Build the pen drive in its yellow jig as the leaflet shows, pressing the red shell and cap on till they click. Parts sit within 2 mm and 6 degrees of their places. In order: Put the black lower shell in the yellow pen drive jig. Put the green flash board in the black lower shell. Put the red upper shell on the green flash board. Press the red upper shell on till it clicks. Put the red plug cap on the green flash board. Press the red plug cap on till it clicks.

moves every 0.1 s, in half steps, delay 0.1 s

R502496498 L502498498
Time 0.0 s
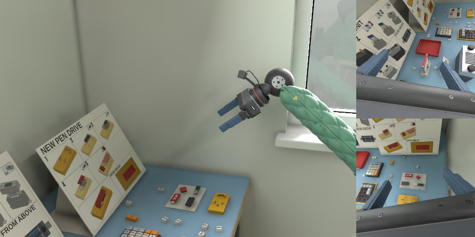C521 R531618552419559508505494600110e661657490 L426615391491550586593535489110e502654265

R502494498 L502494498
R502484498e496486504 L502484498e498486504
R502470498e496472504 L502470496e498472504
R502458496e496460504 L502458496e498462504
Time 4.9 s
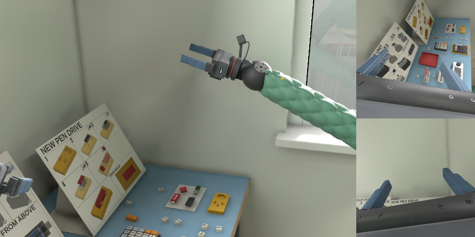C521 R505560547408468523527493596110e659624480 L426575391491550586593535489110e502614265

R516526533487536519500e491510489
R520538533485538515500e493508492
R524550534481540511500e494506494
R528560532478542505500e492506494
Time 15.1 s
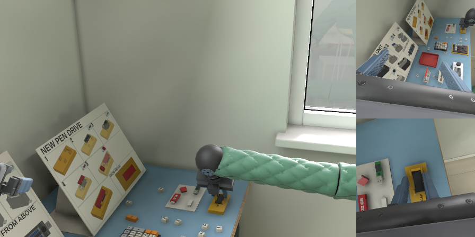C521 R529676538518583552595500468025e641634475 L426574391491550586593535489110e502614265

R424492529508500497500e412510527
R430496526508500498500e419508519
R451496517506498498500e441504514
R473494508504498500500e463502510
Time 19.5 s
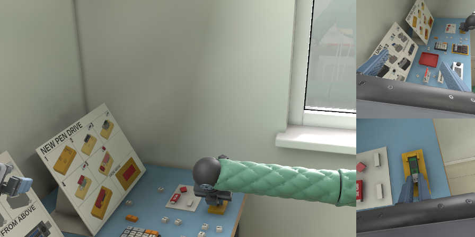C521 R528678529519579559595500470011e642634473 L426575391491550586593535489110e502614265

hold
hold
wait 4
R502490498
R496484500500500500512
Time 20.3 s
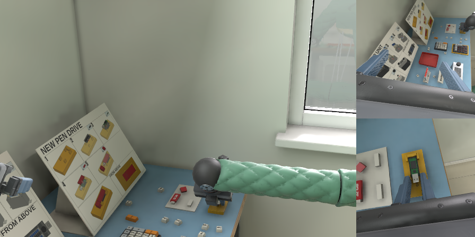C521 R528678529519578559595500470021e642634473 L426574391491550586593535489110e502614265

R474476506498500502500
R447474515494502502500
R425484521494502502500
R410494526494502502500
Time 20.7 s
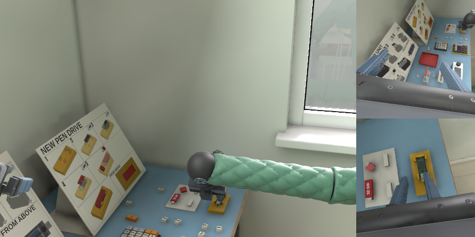C521 R522674531518580557595500469033e636635475 L426574391491550586593535489110e502614265

R404498528494502502500e389512515
R406498526494500504500e391508511
R423498519494500504500
R445496515
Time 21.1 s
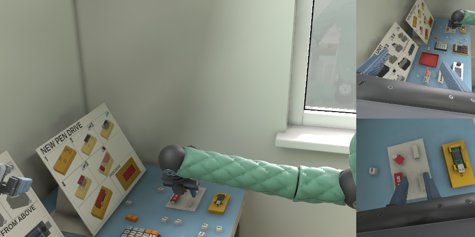C521 R502674538518583553595500468033e614637479 L425575391491550586593535489110e502614265

R471496508498500502500
R492496502
hold
R502496498
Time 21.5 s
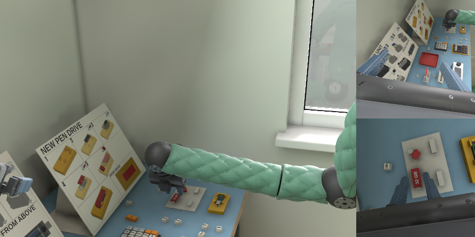C521 R494674540518584551595500468033e607637480 L426574391491550586593535489110e502614265

R502498500
R502510504500502500500
R505520508500504500500
R505518508
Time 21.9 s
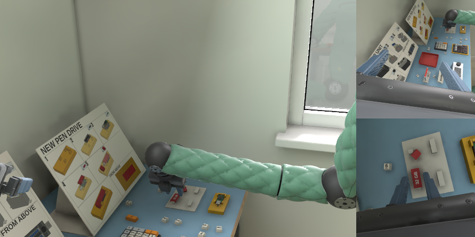C521 R494676540518584551594500467033e606637480 L426574391491550586593535489110e502614265

R504512506502502500500
R504506502
hold
hold
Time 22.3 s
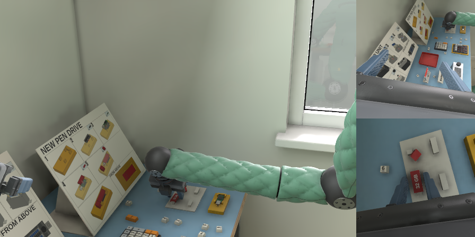C521 R494680542519584551594500465033e606637480 L426574391491550586593535489110e502614265

R500494498500500500478
hold
hold
hold
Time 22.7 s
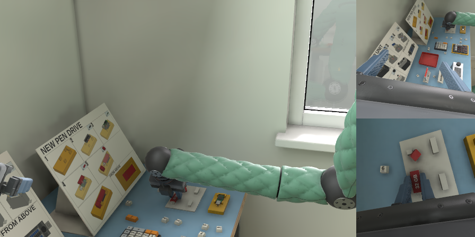C521 R494679542519584551594500465019e606637480 L426575391491550586593535489110e502614265

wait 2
R502486498
R506476496
R530470494
R561470492500498500500e548500497
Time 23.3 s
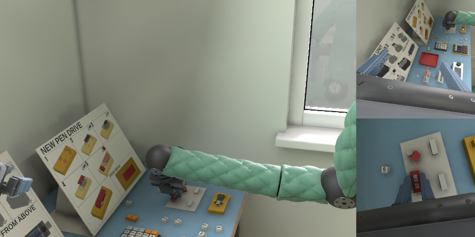C521 R495677542519584551594500466019e607637480 L426575391491550586593535489110e502614265

R585480487e575500491
R601492484500498500500e589494487
R605496484500498500500e595490486
R601498486500498500500e589488483
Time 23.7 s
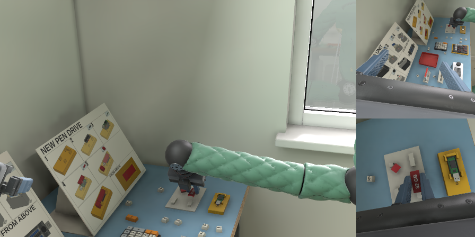C521 R512673540518584551594500467019e624636479 L426574391491550586593535489110e502614265

R581504487
R559508490
R530506494
hold
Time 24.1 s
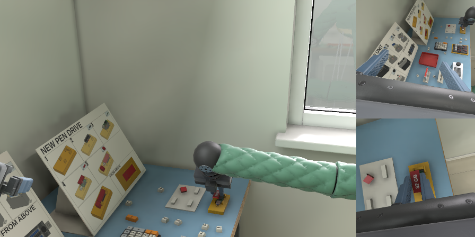C521 R529674537517584551595500468019e642634475 L426574391491550586593535489110e502614265

R502496498
R502496498
hold
R502500498
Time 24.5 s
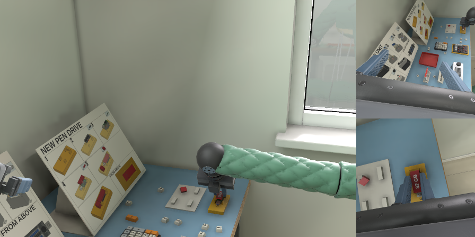C521 R531675537517584551595500468019e643633475 L426575391491550586593535489110e502614265

R502504498
R502506498
R502506498
hold
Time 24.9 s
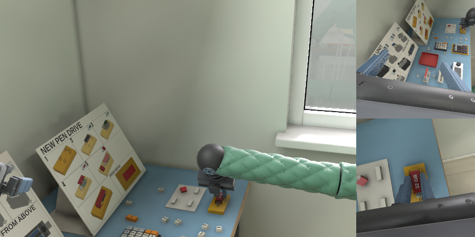C521 R531676537517584551595500468019e643633474 L426574391491550586593535489110e502614265

R502500498500500500510
hold
hold
hold
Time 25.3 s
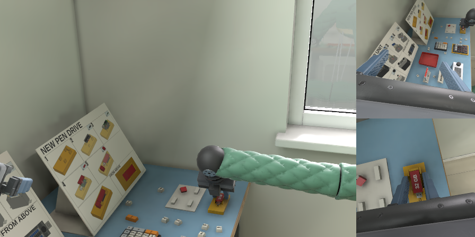C521 R531677537517584551595500468029e643633474 L426575391491550586593535489110e502614265

hold
hold
R500490498
R498482500
R484484507
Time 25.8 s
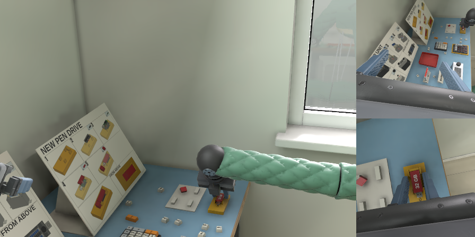C521 R531676537517584551595500468029e643633475 L426574391491550586593535489110e502614265

R471494512
R475502508
R492508502
R502510498
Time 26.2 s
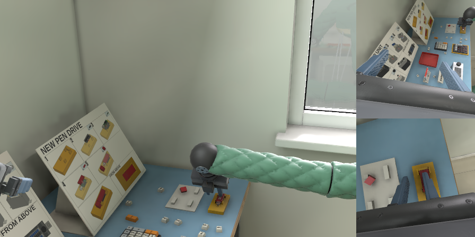C521 R526676539518584551595500468029e638634477 L426575391491550586593535489110e502614265

R504512498
R504516500
R504520500e493506492
R502520500500498502500
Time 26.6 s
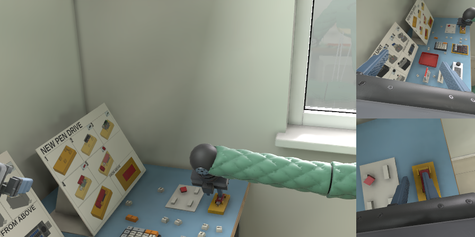C521 R526676539518584552595500468029e638634477 L426574391491550586593535489110e502614265

hold
hold
hold
R504504500
R500490502498498504503
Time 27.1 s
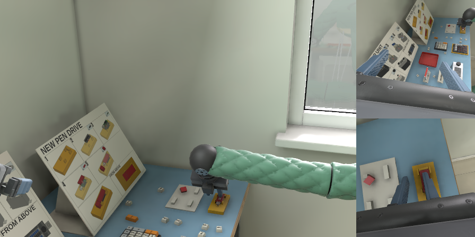C521 R526676539518583553595499468030e638634477 L426575391491550586593535489110e502614265

R485482509498486504500
R471480514496472504500
R461486516496466502500
R455494519496464502500e485482543
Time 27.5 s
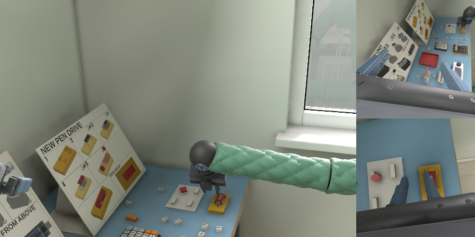C521 R523674542512585552598500479033e639632481 L425575392491550586593535489110e502614265

R453498521496464502500
R453498521496464502500
R455498519496464500500
R455500519494464500500
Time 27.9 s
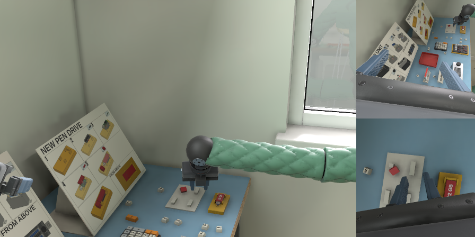C521 R512674546497586551600500506033e637627491 L426574391491550586593535489110e502614265

R455498519494466500500e475480541
R461498516496470502500
R478496507498482502500
R494496502
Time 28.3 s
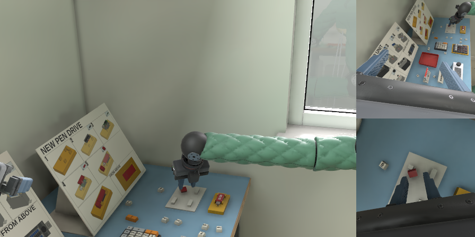C521 R502675551486588545595500530033e634622500 L426574391491550586593535489110e502614265

hold
hold
R500512500502500500500
R500526502504500502500
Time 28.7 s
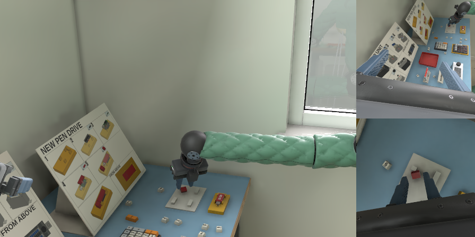C521 R501675551484588545594500533033e634621501 L426574391491550586593535489110e502614265

R500526500504500502500
R502518498
R502506498502500500500
hold
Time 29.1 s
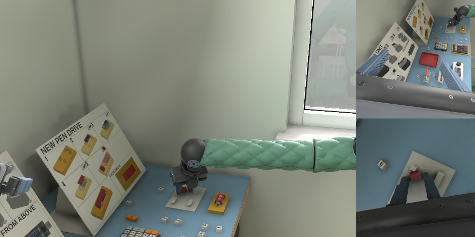C521 R501681552483587546594500533033e634622500 L426574391491550586593535489110e502614265

hold
R502498498500500500478
hold
hold
hold
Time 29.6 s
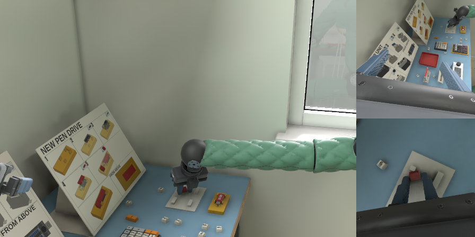C521 R501681552484587547594500533019e634622500 L426574391491550586593535489110e502614265

hold
hold
R500486498
R502474496498504500500
R513458487486516497500e482508495
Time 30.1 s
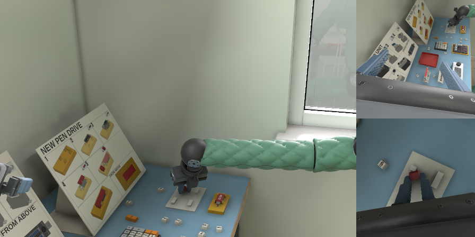C521 R501679552484587547595500533019e634622500 L426575391491550586593535489110e502614265

R528452472474530494500e475518482
R545466453468538494500e482528465
R558488435464540494500e493536447
R565500426464540496500e502538436
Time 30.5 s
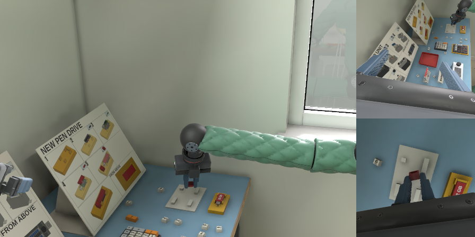C521 R510672542497596528600501507019e633627493 L426575391491550586593535489110e502614265

R565500424462542500500e507540426
R563500424464542504500e509540416
R559504427466540504500
R543518447474530504500
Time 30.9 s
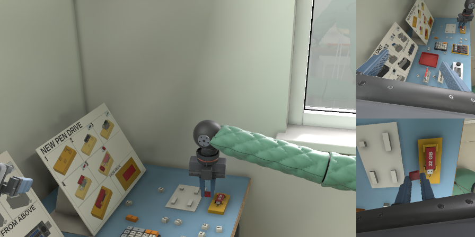C521 R521673528500600505598501479019e636633479 L426574391491550586593535489110e502614265

R524528469486516503500
R511520487494508502500
hold
R502498498
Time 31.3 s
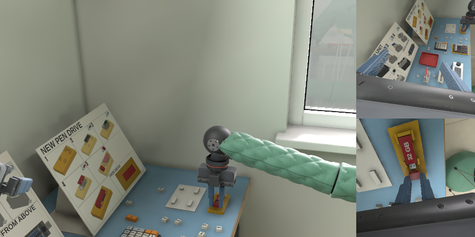C521 R526678523498600495595501468019e639637469 L426575391491550586593535489110e502614265

hold
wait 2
R500498498
R500504500500504500500
R502506502500506498500
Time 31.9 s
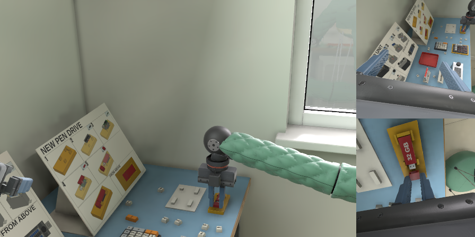C521 R526678523498600495595501468019e639637468 L426574391491550586593535489110e502614265

R504502504500506500500
R505498508500508500500
R505498508500508500500
R503498508500506500500
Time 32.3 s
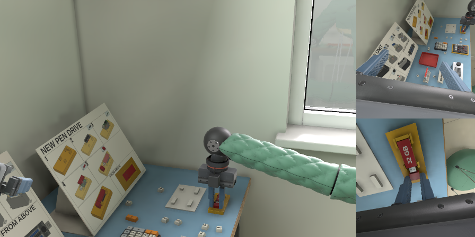C521 R526679524498600495593500463019e638637468 L426575391491550586593535489110e502614265

R503498508502504500500
R504498506
R502498504
R500498502500496500500e488502503
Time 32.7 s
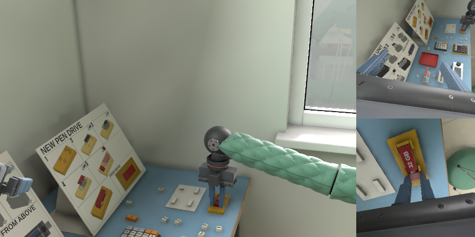C521 R527679526498600495592500460019e638638468 L426575391491550586593535489110e502614265

R500498500500492500500
R500498500500490502510
R500498500500492502500
hold
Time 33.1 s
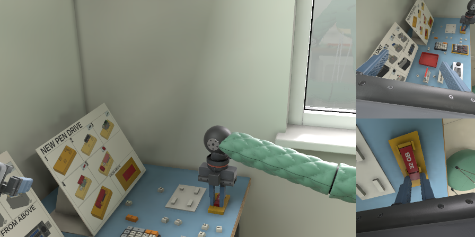C521 R527679526498600495593500464019e638637469 L426574391491550586593535489110e502614265

R500498500
R502496498
hold
hold
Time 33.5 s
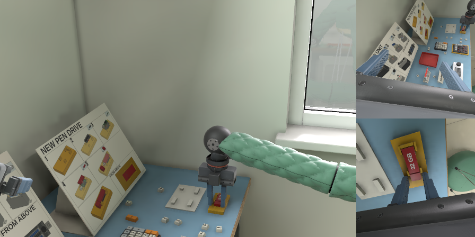C521 R527679527498600495594500466029e638637469 L426575391491550586593535489110e502614265

hold
hold
R497496488514500495500
R493496478527498492500
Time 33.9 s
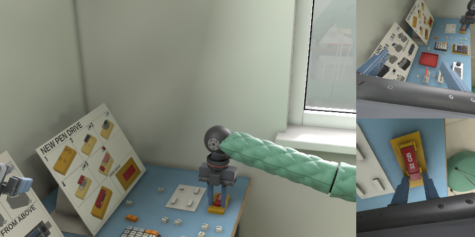C521 R527679527498600495594500466029e638637469 L426574391491550586593535489110e502614265

R494496476529498490500
R495496486529498490500
R484498499529498490500e481500513
R473500508527498492500
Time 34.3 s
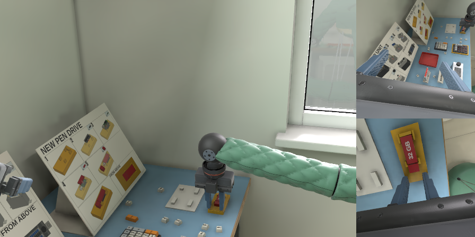C521 R525679523506598518595500467029e639636471 L426574391491550586593535489110e502614265

R481500513516498495500
R497498514
R505496510502500500500
R507498510
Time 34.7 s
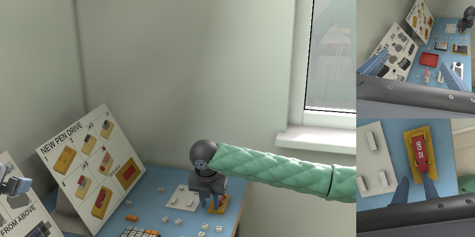C521 R521679525509596527595500468029e637636473 L426575391491550586593535489110e502614265

R507498510
R507498512
R505498512
R505498512
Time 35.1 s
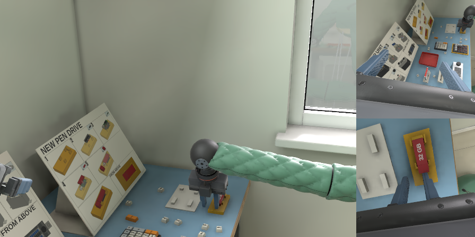C521 R522679526509596527595500468029e637635474 L426574390491550586593535489110e502614265

hold
hold
R502486492506498498500
R500470474512498497521
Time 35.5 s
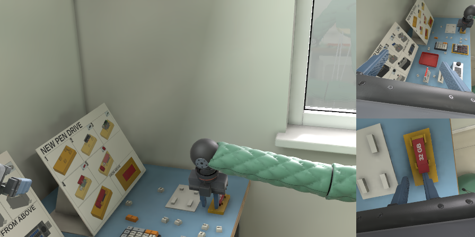C521 R522679526509596527595500468029e638635473 L426575391491550586593535489110e502614265

R502454462522498493500e494502502
R508438460531500490500e496498508
R510436465531500488500e495494516
R510444471527500490500
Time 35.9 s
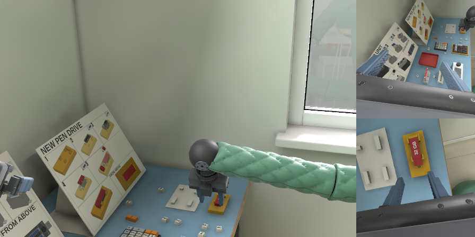C521 R523671520513590541595501468050e639635474 L426574392491550586593535489110e502614265

R507468480516500495500
hold
hold
hold
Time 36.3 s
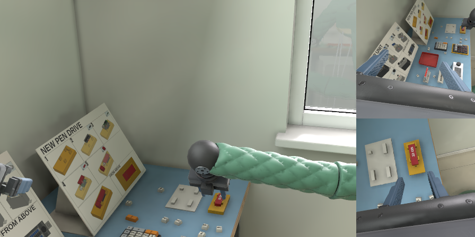C521 R524663516517584552595501468050e639634476 L426575391491550586593535489110e502614265

hold
hold
hold
hold
